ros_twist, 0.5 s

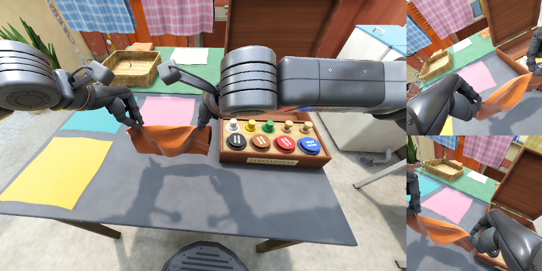R 427 43 988, 0 30 -95, 100 1 0, 0, tips 15 40 123, 17 55 125, 7 45 62, -10 43 56, -22 42 51. L 427 215 985, 0 -25 -97, -100 -1 0, 0, tips 16 -34 123, 24 -46 124, 4 -44 122, -10 -43 56, -22 -41 51. Base. Head 5 42. Camera 142 9 1283, 64 6 -76, 9 -100 -1

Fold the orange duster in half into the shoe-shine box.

right_twist: {linear: {x: 0.000, y: 0.000, z: 0.000}, angular: {x: 0.00, y: 0.00, z: 0.00}}
right_gripper: {position: 0.000}
right_thumb: {thumb_x: 0.000, thumb_y: 0.000, thumb_z: 0.000}
right_index: {index_x: 0.000, index_y: 0.000, index_z: 0.000}
right_middle: {middle_x: 0.000, middle_y: 0.000, middle_z: 0.000}
right_ring: {ring_x: 0.000, ring_y: 0.000, ring_z: 0.000}
right_little: {little_x: 0.000, little_y: 0.000, little_z: 0.000}
left_twist: {linear: {x: 0.000, y: 0.000, z: 0.000}, angular: {x: 0.00, y: 0.00, z: 0.00}}
left_gripper: {position: 0.000}
left_thumb: {thumb_x: 0.000, thumb_y: 0.000, thumb_z: 0.000}
left_index: {index_x: 0.000, index_y: 0.000, index_z: 0.000}
left_middle: {middle_x: 0.000, middle_y: 0.000, middle_z: 0.000}
left_ring: {ring_x: 0.000, ring_y: 0.000, ring_z: 0.000}
left_little: {little_x: 0.000, little_y: 0.000, little_z: 0.000}
cmd_vel: {linear: {x: 0.000, y: 0.000}, angular: {z: 0.000}}
head: {pan: 0.00, tilt: 0.00}
